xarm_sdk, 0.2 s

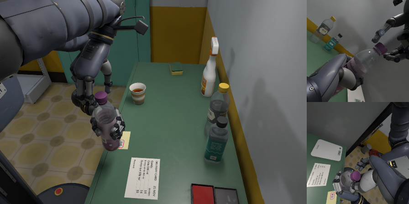R 401 53 1172, -1 5 -100, -42 -91 -5, 43, tips 15 18 125, 24 75 125, 6 76 125, -10 40 66, -22 39 60. L 406 26 1059, 21 -98 -1, -98 -21 -7, 24, tips 16 -28 122, 21 -70 124, 4 -63 123, -12 -66 121, -28 -76 109. Camera 594 -354 1506, -10 76 -65, 99 11 -2
right.set_servo_cartesian([401.2, 52.8, 1171.6, -177.3, 1.6, -24.6])
right.set_gripper_position(380)
right.move_thumb(15.3, 17.8, 124.6)
right.move_index(23.8, 75.3, 125.2)
right.move_middle(6.1, 76.1, 125.5)
right.move_ring(-10.0, 40.2, 65.8)
right.move_little(-21.5, 38.8, 59.6)
left.set_servo_cartesian([405.6, 25.7, 1059.5, -101.2, -86.1, -156.8])
left.set_gripper_position(209)
left.move_thumb(16.3, -28.0, 122.2)
left.move_index(20.8, -69.9, 124.0)
left.move_middle(4.3, -63.3, 122.5)
left.move_ring(-12.3, -66.0, 121.5)
left.move_little(-27.7, -75.7, 109.1)

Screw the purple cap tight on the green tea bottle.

right.set_servo_cartesian([402.0, 52.1, 1172.5, -177.3, 0.2, 0.9])
right.move_thumb(15.3, 17.3, 124.6)
right.move_index(24.6, 74.7, 125.2)
right.move_middle(6.1, 76.2, 125.4)
right.move_ring(-10.0, 40.2, 66.0)
right.move_little(-21.5, 39.4, 59.7)
left.set_servo_cartesian([405.5, 25.7, 1060.0, -103.1, -86.1, -154.8])
left.set_gripper_position(77)
left.move_thumb(17.5, -50.4, 115.5)
left.move_index(20.2, -56.3, 122.1)
left.move_middle(4.3, -63.2, 122.5)
left.move_ring(-12.4, -66.8, 121.5)
left.move_little(-28.3, -72.5, 109.5)
